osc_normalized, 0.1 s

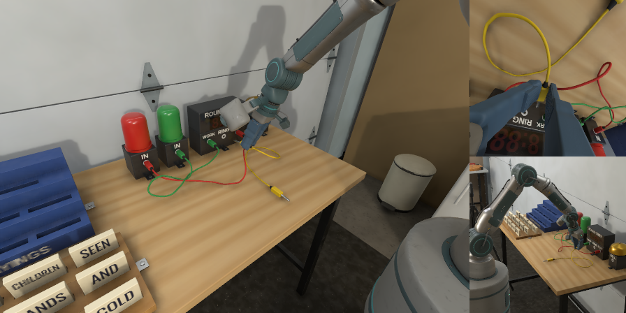R 579 289 77, 21 28 -94, -57 81 11, 13. Base. Camera -51 550 471, 79 -28 -55, -31 -95 4

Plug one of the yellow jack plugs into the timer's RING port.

[0.046, 0.025, -0.026, 0.009, -0.001, -0.099, 1.00, 0.000, 0.000, 0.000]
